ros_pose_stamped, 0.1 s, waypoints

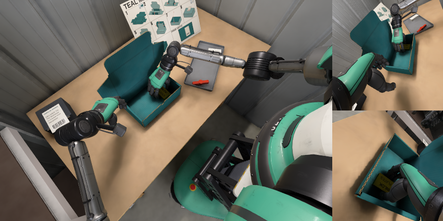R 514 -55 823, 0 -8 -100, 8 99 -8, 52, tips 15 13 124, 21 81 126, 4 80 125, -12 80 122, -28 93 108. L 496 184 962, -4 -14 -99, -57 82 -10, 60, tips 15 -10 124, 21 -84 125, 4 -84 125, -12 -85 122, -27 -87 109. Base. Camera 213 249 1504, 29 -32 -90, -75 -66 -1
right_pose: {position: {x: 0.5142, y: -0.0548, z: 0.8228}, orientation: {x: -0.041, y: -0.998, z: 0.039, w: 0.001}}
right_gripper: {position: 0.0520}
right_thumb: {thumb_x: 0.0152, thumb_y: 0.0134, thumb_z: 0.1243}
right_index: {index_x: 0.0211, index_y: 0.0805, index_z: 0.1258}
right_middle: {middle_x: 0.0036, middle_y: 0.0803, middle_z: 0.1253}
right_ring: {ring_x: -0.0124, ring_y: 0.0804, ring_z: 0.1220}
right_little: {little_x: -0.0281, little_y: 0.0930, little_z: 0.1079}
left_pose: {position: {x: 0.4956, y: 0.1842, z: 0.9615}, orientation: {x: 0.295, y: -0.953, z: 0.063, w: 0.038}}
left_gripper: {position: 0.0596}
left_thumb: {thumb_x: 0.0146, thumb_y: -0.0096, thumb_z: 0.1244}
left_index: {index_x: 0.0210, index_y: -0.0843, index_z: 0.1253}
left_middle: {middle_x: 0.0038, middle_y: -0.0842, middle_z: 0.1253}
left_ring: {ring_x: -0.0124, ring_y: -0.0845, ring_z: 0.1215}
left_little: {little_x: -0.0273, little_y: -0.0868, little_z: 0.1092}
base: {forward: 0.0000, left: 0.0000, turn_left: 0.000}

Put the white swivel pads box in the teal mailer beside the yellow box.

right_pose: {position: {x: 0.5122, y: -0.0555, z: 0.8569}, orientation: {x: -0.041, y: -0.998, z: 0.039, w: 0.001}}
right_gripper: {position: 0.0521}
right_thumb: {thumb_x: 0.0154, thumb_y: 0.0139, thumb_z: 0.1243}
right_index: {index_x: 0.0211, index_y: 0.0803, index_z: 0.1258}
right_middle: {middle_x: 0.0037, middle_y: 0.0800, middle_z: 0.1253}
right_ring: {ring_x: -0.0124, ring_y: 0.0808, ring_z: 0.1220}
right_little: {little_x: -0.0274, little_y: 0.0882, little_z: 0.1093}
left_pose: {position: {x: 0.4955, y: 0.1841, z: 0.9616}, orientation: {x: 0.290, y: -0.954, z: 0.065, w: 0.035}}
left_gripper: {position: 0.0600}
left_thumb: {thumb_x: 0.0147, thumb_y: -0.0093, thumb_z: 0.1244}
left_index: {index_x: 0.0209, index_y: -0.0845, index_z: 0.1253}
left_middle: {middle_x: 0.0038, middle_y: -0.0843, middle_z: 0.1253}
left_ring: {ring_x: -0.0124, ring_y: -0.0853, ring_z: 0.1216}
left_little: {little_x: -0.0273, little_y: -0.0867, little_z: 0.1092}
base: {forward: -0.0001, left: 0.0001, turn_left: 0.000}
